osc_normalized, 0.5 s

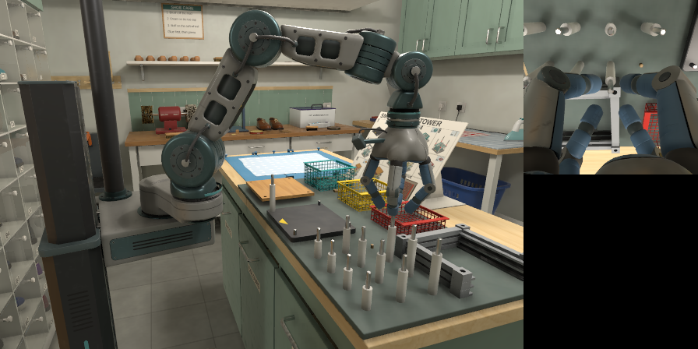R 452 -383 145, 0 0 -100, 80 60 0, 36, tips 0 -28 157, 28 0 157, 0 28 157, -28 0 157. Base. Camera -86 -868 391, 42 87 -26, 90 -43 -1

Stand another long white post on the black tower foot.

[0.002, -0.001, -0.301, 0.000, 0.000, 0.000, 0.76, 0.000, 0.045, 0.000, -0.031, 0.000, 0.000, 0.000, -0.039, 0.000, 0.031, 0.000, 0.000, 0.000, 0.000, 0.000]
